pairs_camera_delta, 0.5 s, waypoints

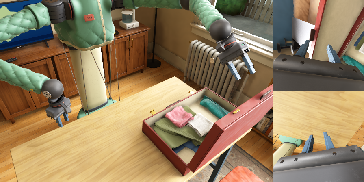R -364 153 992, -1 78 63, -45 56 -70, 33. L 440 -70 811, 43 89 -12, -37 30 88, 58. Base. Camera 939, 1 -78 -63

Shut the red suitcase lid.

R: position x=+0 y=+1 z=+0 | L: position x=+32 y=+28 z=-24 rotation rx=+0.0 ry=+0.4 rz=-0.4
